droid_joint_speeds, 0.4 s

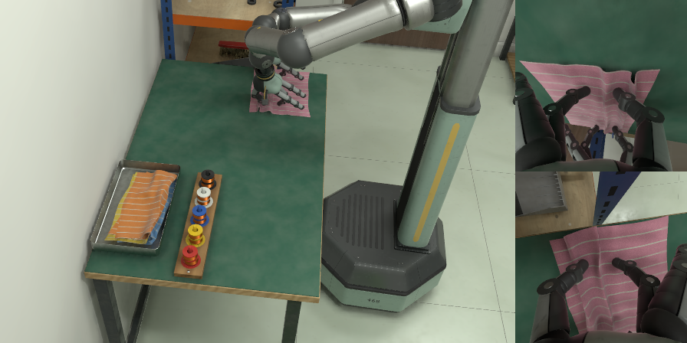R joints 15 -3 -16 79 -38 -110 -126, 475 -133 23, -14 -28 -95, -99 4 14, 35, tips 0 -29 146, 23 102 129, 0 24 147, -23 102 129. L joints 68 20 -105 80 -54 -1 -34, 459 21 23, -15 -28 -95, 99 -5 -14, 33, tips 0 27 145, 23 -102 129, 0 -24 147, -23 -103 129. Torso joints 848. Base. Camera 328 1598 1294, 7 -70 -71, -99 -14 4

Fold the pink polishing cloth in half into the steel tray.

[0.00, 0.00, 0.00, 0.00, 0.00, 0.00, 0.00, 0.81, 0.000, 0.005, 0.000, 0.000, 0.000, 0.000, 0.000, 0.000, 0.000, 0.000, 0.000, 0.000, 0.00, 0.00, 0.00, 0.00, 0.00, 0.00, 0.00, 0.80, 0.000, 0.001, -0.003, 0.000, 0.000, 0.000, 0.000, 0.000, 0.000, 0.000, 0.000, 0.000, 0.000, -0.001, 0.000, -0.001]
